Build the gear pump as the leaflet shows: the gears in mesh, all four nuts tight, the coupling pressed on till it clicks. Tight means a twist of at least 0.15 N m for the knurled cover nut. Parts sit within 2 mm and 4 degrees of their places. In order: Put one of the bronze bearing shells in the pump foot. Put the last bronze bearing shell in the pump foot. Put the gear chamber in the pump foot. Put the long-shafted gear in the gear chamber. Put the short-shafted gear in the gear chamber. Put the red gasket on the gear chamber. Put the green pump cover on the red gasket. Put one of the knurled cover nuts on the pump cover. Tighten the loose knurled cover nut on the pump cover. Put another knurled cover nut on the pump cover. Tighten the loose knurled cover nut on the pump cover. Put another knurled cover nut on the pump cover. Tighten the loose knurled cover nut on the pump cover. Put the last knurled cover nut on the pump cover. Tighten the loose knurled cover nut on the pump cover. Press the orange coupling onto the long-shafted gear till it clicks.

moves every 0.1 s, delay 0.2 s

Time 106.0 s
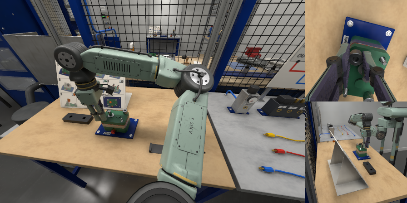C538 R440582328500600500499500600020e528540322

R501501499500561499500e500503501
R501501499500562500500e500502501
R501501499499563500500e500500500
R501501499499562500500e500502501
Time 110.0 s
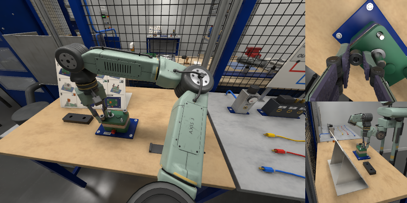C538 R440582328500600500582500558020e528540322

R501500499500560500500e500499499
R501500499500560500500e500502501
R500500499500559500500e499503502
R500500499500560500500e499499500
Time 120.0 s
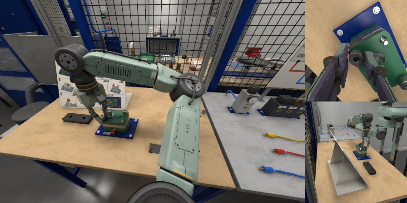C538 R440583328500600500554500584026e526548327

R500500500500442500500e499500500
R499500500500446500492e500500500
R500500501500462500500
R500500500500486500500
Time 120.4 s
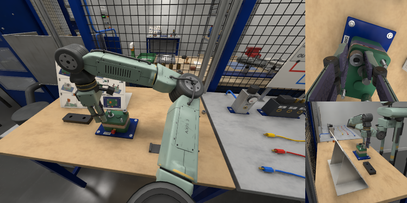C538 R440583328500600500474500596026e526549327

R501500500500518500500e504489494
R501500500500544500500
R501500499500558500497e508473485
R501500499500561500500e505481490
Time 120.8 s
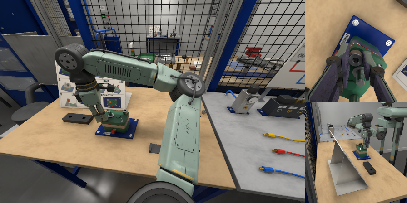C538 R440583328500600500469500595020e526548327

R501500499500560500500e502491495
R501500499500561500500e500500500
R501500499500560500500e500499499
R500500498499559500500e500498499
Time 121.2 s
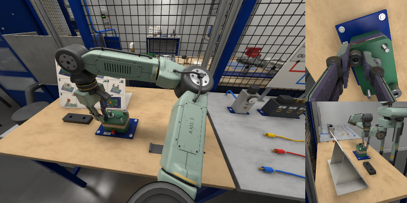C538 R440583328500600500551500586020e528540323

R500500498499561500500e499501501
R500500498499560500500e499505503
R500500498500559500500e500499499
R500500498500560500500e499500500
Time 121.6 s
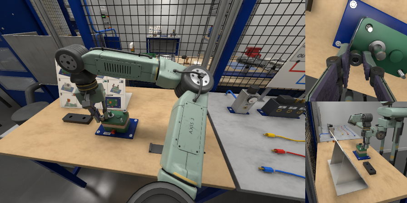C538 R440583328500600500598500519020e528540322

R499500498499560500500e499501501
R499500499499560500500e500499500
R499500499499560500500
R499500499500557500500e502486491
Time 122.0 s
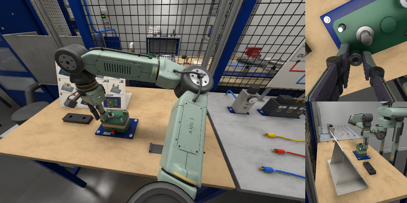C538 R440583328500600500580500439020e528541322

R499500499500536500500
hold
hold
hold
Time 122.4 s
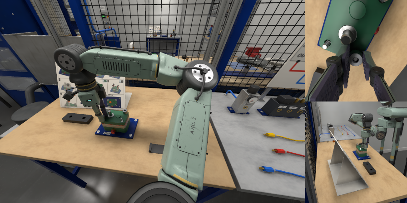C538 R440583328500600500527500404020e529536320

R499500499500477500506
R499500499500453500500
R500500499499441500500
R501500500499441500500
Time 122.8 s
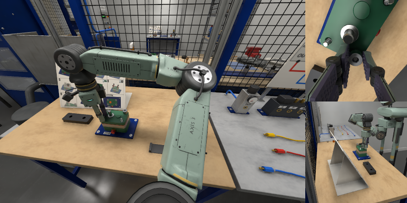C538 R440583328500600500546500411023e528537321

R500500500500441500500e496517509
R500501500500442500500e498507504
R500500500500441500500e500499500
R500500501500442500500e499502501
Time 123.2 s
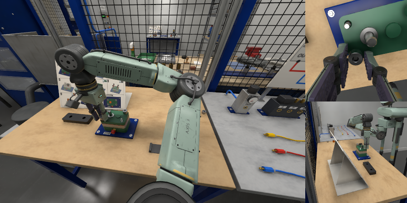C538 R440583327500600500597500476026e526548327

R500500501500441500500e500498499
R500500500500441500500e499502501
R500500500500441500500e500500500
R500500501500442500500e500500500
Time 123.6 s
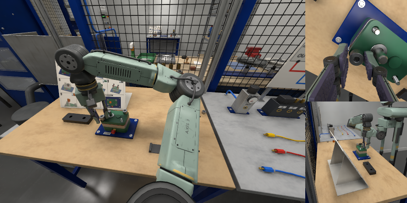C538 R440583328500600500583500556026e526549327

R500500501500441500500e500500500
R500500500500441500500e501498499
R499500500500440500500e499502501
R499500501500445500474e500497499
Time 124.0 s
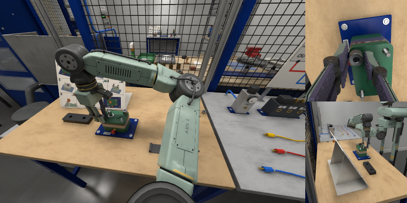C538 R440583328500600500514500599026e526549327

R500500501500463500500
R501500500500487500500
R500500500500517501500e504491495
R501500499500542500500
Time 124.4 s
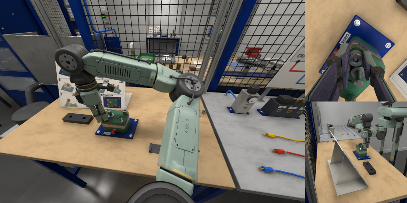C538 R440583328500600500452500588020e526548327

R501500499500555500500e507474486
R501500499500556500500e503484491
R501500499500556500500e502490494
R501500499500555500500e501499499
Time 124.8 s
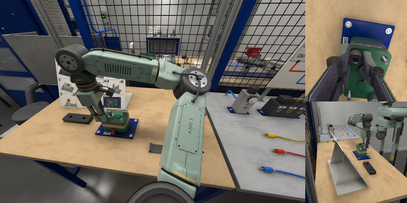C538 R440583328500600500508500600019e528543324

R500500499499556500500e500499500
R500500498499556500500e499501501
R500500498499557500500e499501501
R500500498499553500500e500501500
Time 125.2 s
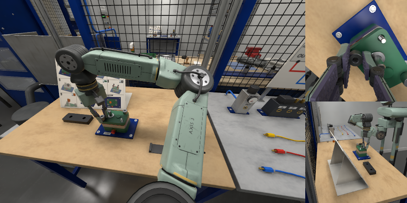C538 R440583328500600500576500565019e528540322

R500500498500535500500
hold
hold
R500500499499500500500
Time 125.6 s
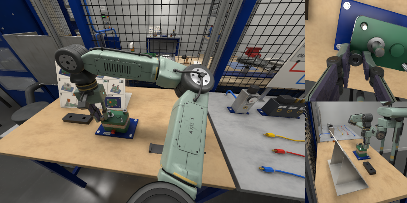C538 R440583328500600501599500510019e528540322

hold
R500500499499501500500
R500500498499507500500
R500500498499514500500e499503502
R500500498500517500500e498508505
R500500499500518500500
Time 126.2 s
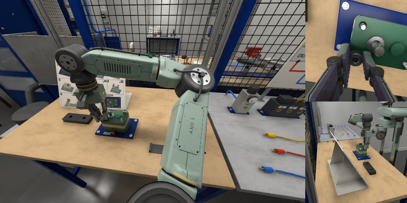C538 R440583328500600500600500506019e528539322

R499500499499518500500
R499500499499519500500
R499500499499519500500e500501500
R500500499500518500500e499508504
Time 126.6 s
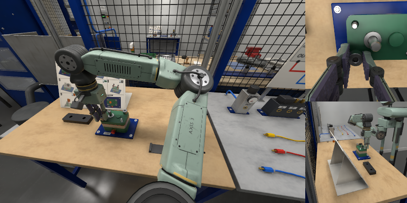C538 R440583328500600500598500482019e528540322

R500500499500518500500
R500500499500518500500
R500500499500518500500
R500500499499519500500e500501501
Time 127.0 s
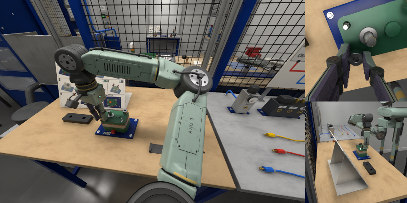C538 R440583327500600500590500457019e528541323

R500500499499518500500e499508505
R501500499500518500500
R500500500500499500500e500500500
Re500498499
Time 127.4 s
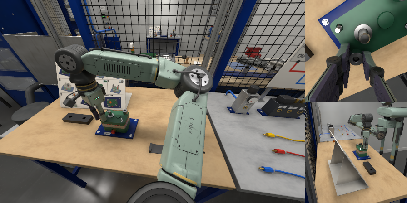C538 R440583328500600500578500437020e528541323

hold
hold
hold
R501500500500499500515
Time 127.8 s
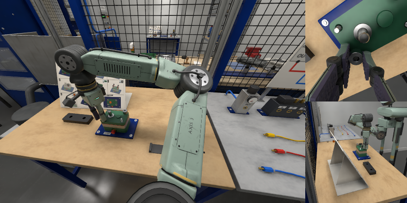C538 R439583328500600500578500437019e528541323

R501500500500499500509
hold
hold
R499499500
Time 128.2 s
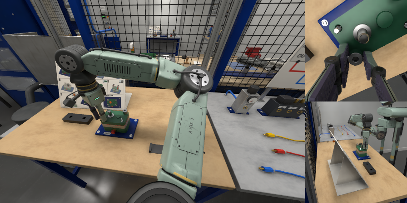C538 R440583328500600500578500438027e528541323

R500488500
R502475501501499500511
R517473504505493501500
R535482509510486501500
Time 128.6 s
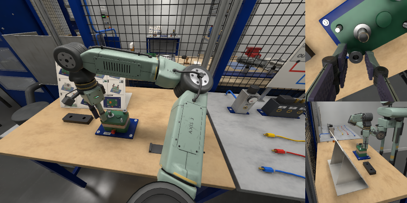C538 R440580328500600500578500438028e528540322

R551494513513480501500
R556502514515477500500
R559507515516476498500e560525472
R559508515516477496500e559516460
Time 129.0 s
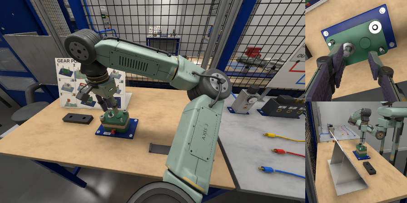C538 R455574332496599514590509457040e539541318

R559508514513477494500e556509451
R559509514510478491500e550514452
R558510514507478489500e540510452
R559510514505478487500e533512455
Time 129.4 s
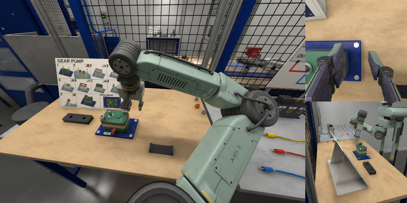C538 R479577338494594532599510490040e564550303

R558509513502479485500e525504457
R558511512501480484500e521507461
R558511513500480484500e517511467
R559511513499479485500e515513468
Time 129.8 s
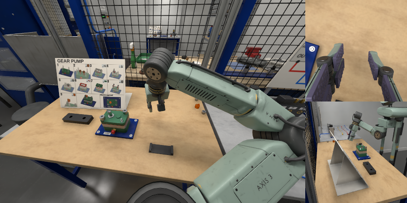C538 R503582343500593537597491521040e578555284

R558511513497479486500e512504466
R558510513495479487500e509504472
R558510513492478490500e506509483
R557511513488478493500e504512494
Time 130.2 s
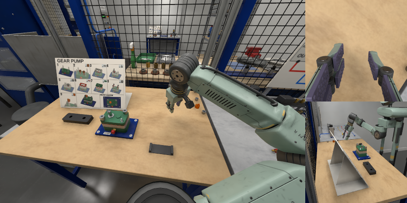C538 R528586349508593536583474549040e585558270

R557511512485478496500e501498495
R557511512484477499500e498491501
R555511512484477501500e495485507
R554511512484477501500e493488516
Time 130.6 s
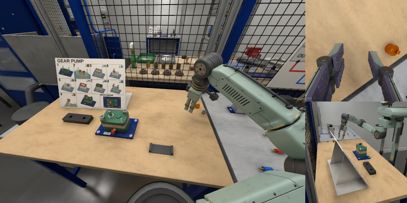C538 R551591354506598521561480577040e587561265

R543512510487482501500e494495518
R527515506492488501500e496499513
R512512503e498498505
R504505502499498500500e499497501
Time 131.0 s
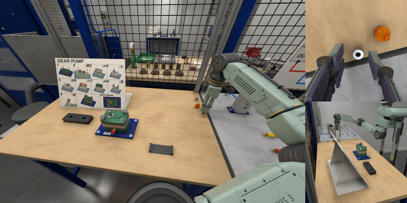C538 R571595358500600502537498593040e585557270

Re499497501
hold
hold
R499504500
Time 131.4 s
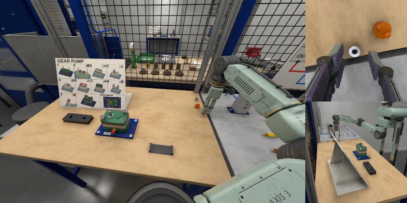C538 R573598358499600500534500594040e584556271

R498511499
R498515499
R499514500500500499490
R499509500
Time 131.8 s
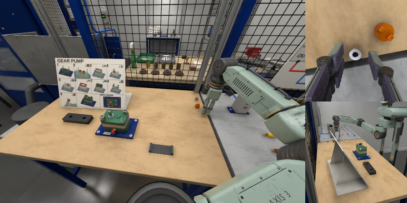C538 R573600358500600500534500594040e584558271

hold
hold
R501500499500501500471
hold
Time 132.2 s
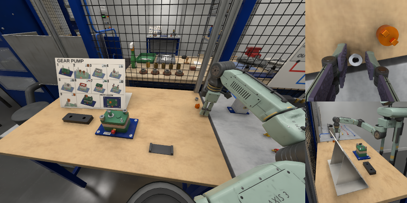C538 R573603358500600500534500594030e585560271

R500500500
hold
hold
hold
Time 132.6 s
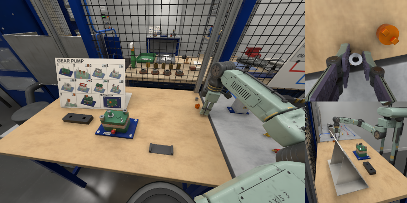C538 R573603358500600500535500594020e585559270

hold
R500490500501499500500
R498478499501498500500
R486473496504488498500e499487492
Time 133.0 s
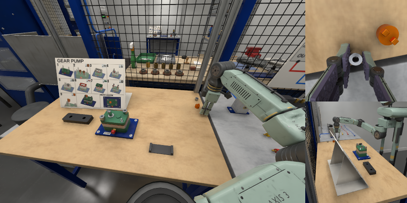C538 R573603358500600500534500594019e585559270

R470478492509475495500e502491483
R459483489512466492500e504496479
R456488488512463490500e505502480
R455491488511463489500e504503484
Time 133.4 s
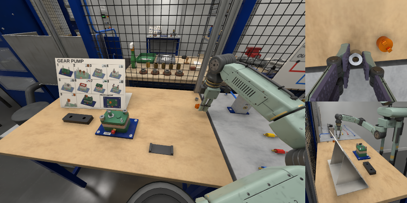C538 R565594356505599510511490599019e585556267

R455492488510463488500e502502489
R453491487507461487500e501500495
R452490487504461487500e499497503
R450491487502461488500e497496510
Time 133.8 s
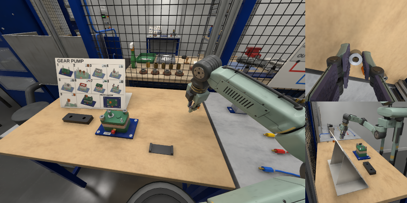C538 R546590351511595529457478588019e586556260

R450491486500461488500e496496515
R451491486498461489500e494495520
R450491485496460490500e492495526
R451491486496461491500e491495528
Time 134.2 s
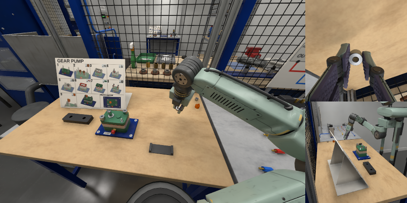C538 R526586345510592538414489550019e585554263

R451491486497461491500e488494531
R450491485496460490500e485492535
R450491485494461490500e481490539
R451491486492461490500e475488543
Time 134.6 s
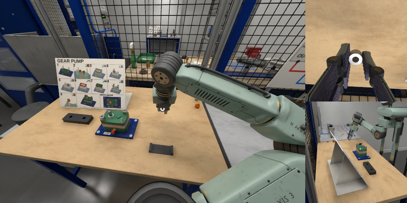C538 R506582339502593537400504497019e582552274

R452491486490461490500e470488545
R452492485489461491500e465489546
R453492485487462492500e461491545
R454492485486462493500e457494545
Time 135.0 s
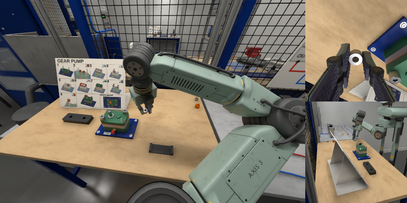C538 R486578333499597525419514444019e571547291

R457492486486464495500e456498541
R464496488489470497500e463503534
R473502492492478499500e473506524
R486504496495488500500
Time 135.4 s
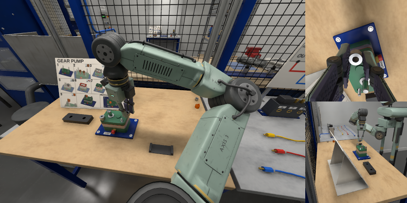C538 R467575327500600505460505408019e554544309

R495502498
hold
hold
hold
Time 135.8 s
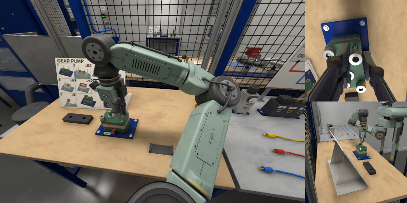C538 R462576325500600499474499403019e546546316

R500502500
R500503500
R500504501
R499503501
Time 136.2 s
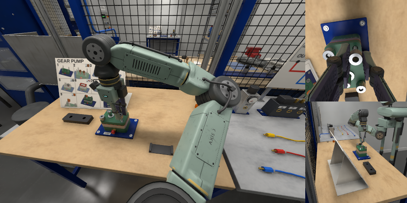C538 R462577325500600500474500403019e547546316

R499504500
R500505500
R500505500
R500505500
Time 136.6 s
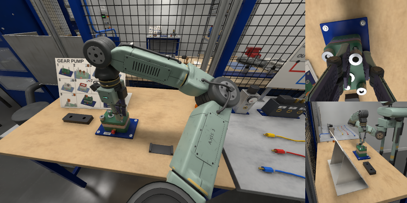C538 R462578325500600500474500403019e547547316

R500505500
R500506500
R500506500
R500505500
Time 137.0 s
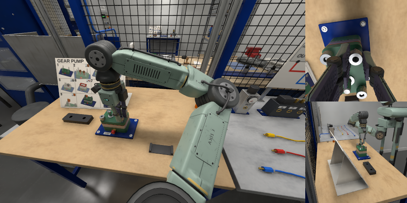C538 R462580325500600500474500403019e547548317

R500503500e502499498
hold
hold
R499502501500522500507e503489493
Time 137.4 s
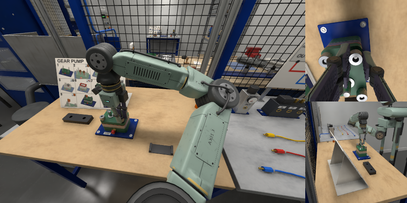C538 R462582325500600500474500403019e547549317

R499501501500545500500e505476484
R500501501500558500500
R500501501500560500500e503483488
R500501501500559500500e500496498
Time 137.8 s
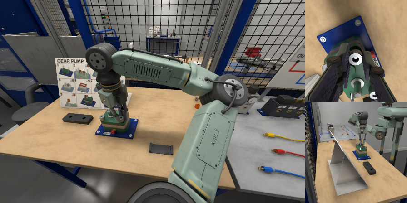C538 R462582325500600499439499421020e548544314

R500501501500560499500e499501502
R500501501500559499500e499499500
R500501501500558500500e500499499
R501501501500559500500e501503501
